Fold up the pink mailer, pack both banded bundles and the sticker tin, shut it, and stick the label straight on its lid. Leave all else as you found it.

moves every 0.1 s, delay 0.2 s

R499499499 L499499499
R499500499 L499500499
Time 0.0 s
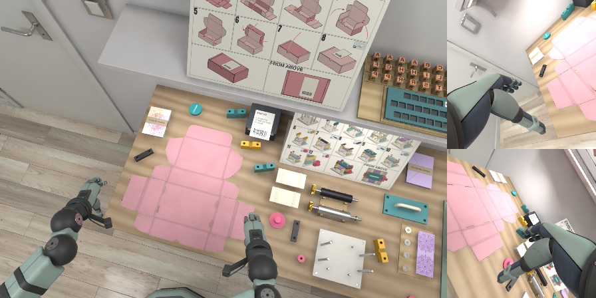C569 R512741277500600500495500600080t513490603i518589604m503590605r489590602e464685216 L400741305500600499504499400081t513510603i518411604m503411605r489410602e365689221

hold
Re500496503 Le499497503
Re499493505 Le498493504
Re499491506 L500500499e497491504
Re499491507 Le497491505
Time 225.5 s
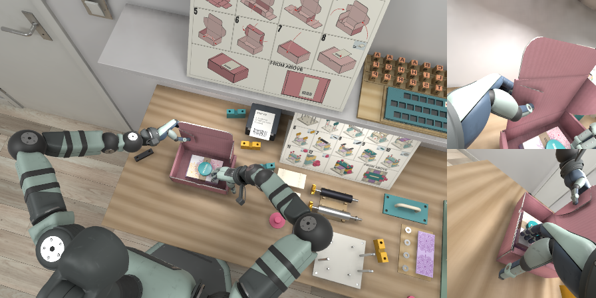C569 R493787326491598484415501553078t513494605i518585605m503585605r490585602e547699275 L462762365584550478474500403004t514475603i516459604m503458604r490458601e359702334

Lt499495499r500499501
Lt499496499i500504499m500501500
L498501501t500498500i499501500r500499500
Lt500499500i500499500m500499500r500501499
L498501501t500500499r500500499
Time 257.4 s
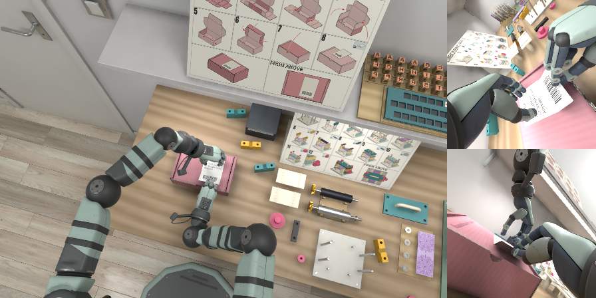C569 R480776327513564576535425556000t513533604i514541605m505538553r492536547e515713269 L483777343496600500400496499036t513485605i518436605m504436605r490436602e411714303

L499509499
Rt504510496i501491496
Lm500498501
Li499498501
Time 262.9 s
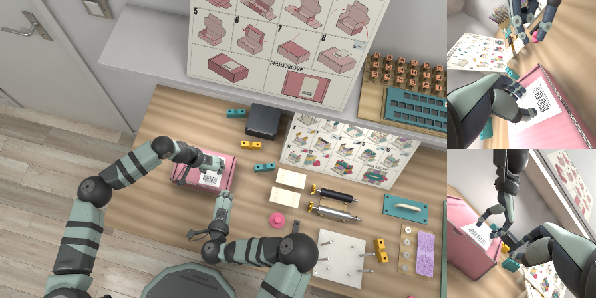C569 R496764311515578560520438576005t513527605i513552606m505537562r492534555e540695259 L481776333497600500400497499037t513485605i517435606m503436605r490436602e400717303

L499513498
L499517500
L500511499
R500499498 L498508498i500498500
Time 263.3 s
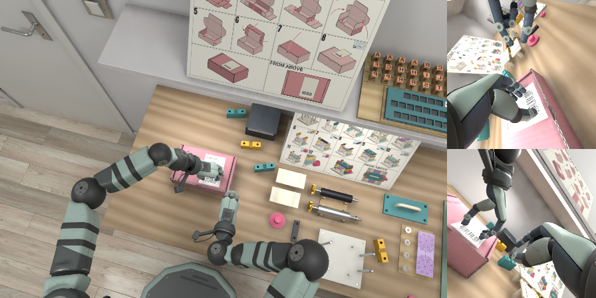C569 R498763311515579560520438576005t513527605i513552606m505537562r492534555e541694258 L480780330497600500400497499036t513485605i517437605m503436605r490436602e399720303

hold
hold
Li501497501
Lm500497502
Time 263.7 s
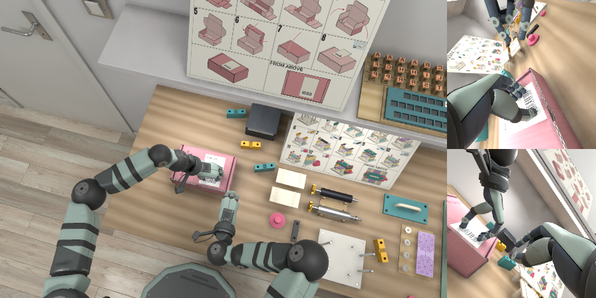C569 R498762311515578560520438576005t513527605i513552606m505537562r492534555e541694258 L481780330498600500400498499035t513485605i518438605m503438604r490436602e398720303

Li501496501
Lm500496502
Li500495501
R500500499
Lm500496502
Li500495501m500496502
Li500494501m500495502
hold
Rt499498500i499502500 L496498499t500503500i501491501m500492502r500497500e502501500
R500498500499500500500t499494500i499506500 L492480500499499502500t500506500i501486500m500487501r500493500e497492501
R500496499t500491500i500509500 L482468503500498501500t500510500i500488499m500485500r500490500e485484501
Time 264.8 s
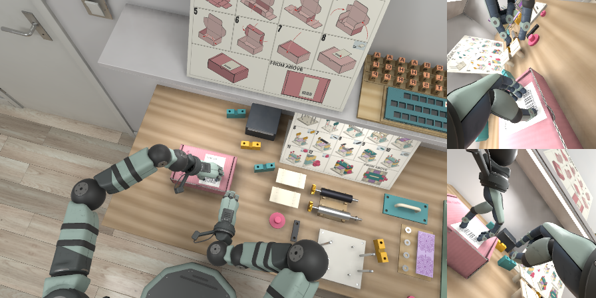C569 R498762310515578560520438576005t513527605i513552606m505537562r492534555e541694258 L480780330498600500400498499036t513485605i518437606m503436605r490436602e398720303

R500495497t500489500i500511500 L465468506501496501500t500511500m500490499r500489500e472486499
R499495497t500488500i500512500 L452476508500495501500t500512500i499494500m500493499r500489500
R498496499t500488500i500512500 L449481510500494500500t500512500i500493500m500494499r500489500
R499497500t500489500i500510500 L449481511500494500500t500512499i500494500m500492499r500490500
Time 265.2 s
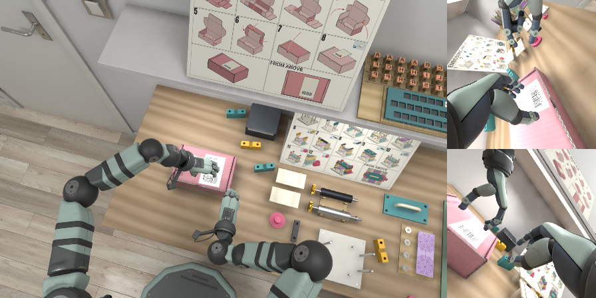C569 R498761310515579559520439577020t512517605i513562606m505537562r492534555e543695256 L470769332496600500400496495061t513495605i518422605m503421606r490425602e387715302

R501497499 L450482510500494500500i500493499r500492500
R501496498i500503499 L452481510500495500500m500496500
R500496498 L451481509499495500500
R500497498 L462485507500496500500
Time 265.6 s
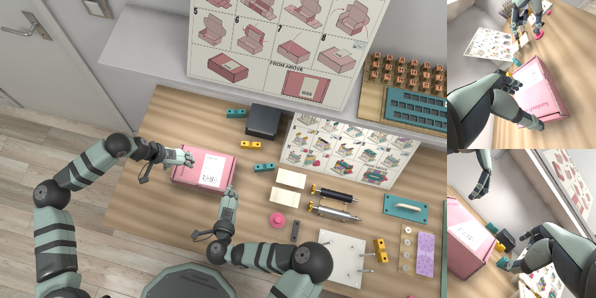C569 R498760311515579559520439577037t512505605i513573606m505537562r492534555e545695256 L448762337497600500401497486081t512508604i518414605m503413605r490413603e371710298

L480493503
hold
hold
L502499499
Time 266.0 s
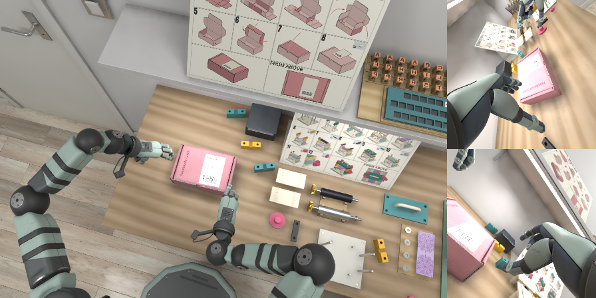C569 R498759310515579559520439577038t512504605i513574605m505537562r492534555e545695255 L435757340497600500402497482081t512509604i518412605m503412605r490412603e365708295

hold
hold
hold
hold
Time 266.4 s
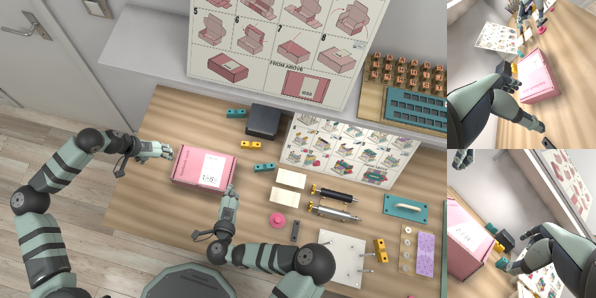C569 R498759310515579559520439577038t512504605i513574605m505537562r492534555e545695255 L436757341497600500402497482081t512509604i518412605m503412605r490412603e365708295

hold
R500499498
hold
hold
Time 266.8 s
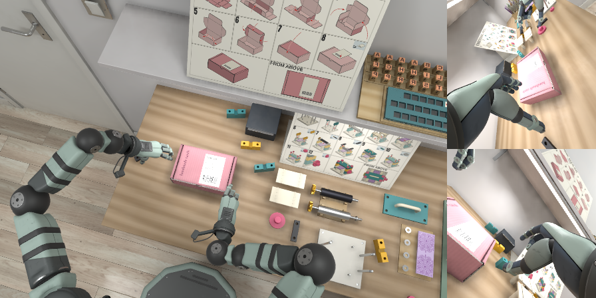C569 R498759310515579559520439577038t512504605i513574605m505537562r492534555e545695255 L436757341497600500402497482081t512509604i518412605m503412605r490412603e365708295

R501500498
hold
hold
hold
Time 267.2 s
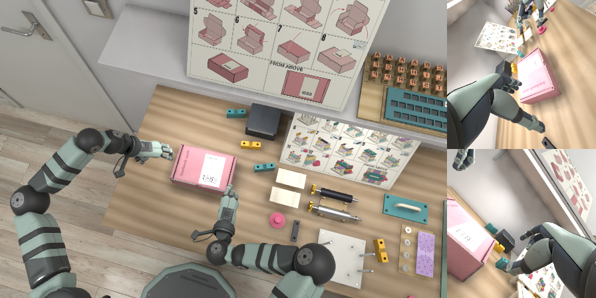C569 R498758310515579559520439577038t512504605i513574605m505537562r492534555e545695255 L436757341497600500402497482081t512509604i518412605m503412605r490412603e365708295

done
